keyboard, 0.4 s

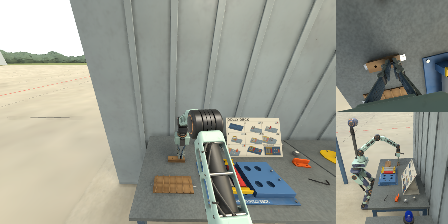R 94 626 615, -1 100 -1, 100 1 -1, 10. Base. Camera 664, 0 41 91, 100 0 0

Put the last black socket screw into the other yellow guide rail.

> r21 x10
